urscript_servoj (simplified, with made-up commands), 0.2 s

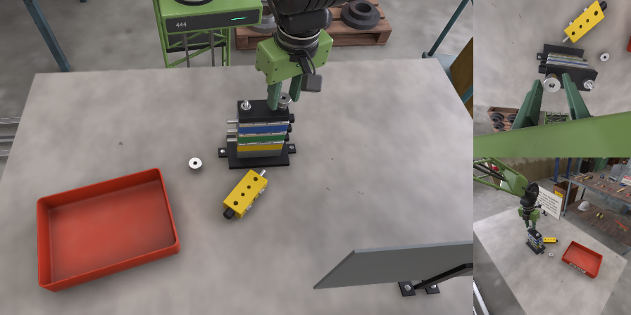R joints -6 27 98 0 55 170, 815 77 166, 0 0 -100, 27 -96 0, 36. Torso joints 631. Base. Camera 1205 -108 638, -52 13 -85, 21 98 3
servoj([-0.1013, 0.4726, 1.7085, -0.0010, 0.9616, 2.9740])
rq_move(167)
set_torso([0.631])
set_base([0.000, 0.000, 0.0000])

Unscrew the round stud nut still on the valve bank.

servoj([-0.1014, 0.4719, 1.7074, -0.0012, 0.9634, 2.8608])
rq_move(196)
set_base([0.000, 0.000, -0.0001])
